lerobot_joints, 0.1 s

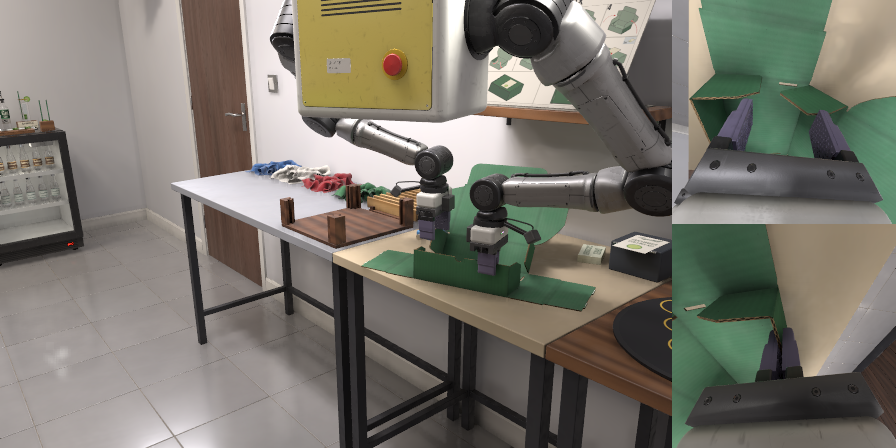R joints 33 33 -91 115 33 -82 -6, 254 -95 62, -1 1 -100, -100 -3 1, 3. L joints 55 30 -104 109 47 -74 1, 350 87 97, 4 0 -100, 100 0 4, 71. Torso joints 522. Base. Camera -901 -558 540, 76 58 -29, 60 -80 -4
{"right_j1.pos": 32.7, "right_j2.pos": 33.2, "right_j3.pos": -91.1, "right_j4.pos": 115.2, "right_j5.pos": 33.0, "right_j6.pos": -82.4, "right_j7.pos": -5.5, "right_grip.pos": 3, "left_j1.pos": 55.3, "left_j2.pos": 29.8, "left_j3.pos": -104.1, "left_j4.pos": 109.5, "left_j5.pos": 46.8, "left_j6.pos": -73.5, "left_j7.pos": 0.6, "left_grip.pos": 75, "t1.pos": 522.4, "forward.pos": 0.0, "left.pos": 0.0, "turn_left.pos": 0.0}

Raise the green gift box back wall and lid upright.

{"right_j1.pos": 32.2, "right_j2.pos": 32.9, "right_j3.pos": -90.9, "right_j4.pos": 114.4, "right_j5.pos": 32.1, "right_j6.pos": -82.4, "right_j7.pos": -4.2, "right_grip.pos": 2, "left_j1.pos": 54.1, "left_j2.pos": 30.6, "left_j3.pos": -105.2, "left_j4.pos": 109.0, "left_j5.pos": 47.7, "left_j6.pos": -70.1, "left_j7.pos": 0.0, "left_grip.pos": 43, "t1.pos": 519.2, "forward.pos": 0.1, "left.pos": 0.0, "turn_left.pos": 0.0}
